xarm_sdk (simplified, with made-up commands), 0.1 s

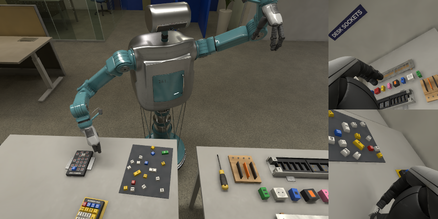R 345 -465 70, 1 0 -100, 99 13 1, 2, tips 15 35 124, 16 60 125, 6 45 62. L 396 320 530, 0 0 -100, -100 0 0, 96, tips 15 12 123, 21 -106 124, 4 -106 125. Base. Camera 939 -332 819, -69 26 -68, 35 94 0
right.set_servo_cartesian([344.8, -465.2, 70.1, 179.6, 0.0, 97.6])
right.set_gripper_position(22)
right.move_thumb(15.3, 35.2, 124.1)
right.move_index(16.2, 60.4, 125.2)
right.move_middle(6.4, 45.0, 62.5)
left.set_servo_cartesian([396.3, 319.7, 529.9, 179.8, -0.1, -89.9])
left.set_gripper_position(850)
left.move_thumb(15.1, 12.0, 123.1)
left.move_index(21.2, -105.7, 124.2)
left.move_middle(4.1, -106.2, 125.3)
base.move(0.0, 0.0, 0.0)

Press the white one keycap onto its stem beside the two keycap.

right.set_servo_cartesian([336.0, -503.3, 65.9, 180.1, 0.3, 80.1])
right.set_gripper_position(0)
right.move_thumb(16.2, 45.8, 120.7)
right.move_index(17.1, 49.5, 121.3)
right.move_middle(6.4, 45.0, 62.4)
left.set_servo_cartesian([396.6, 319.7, 529.9, 179.8, -0.1, -89.9])
base.move(0.0, 0.1, 0.0)
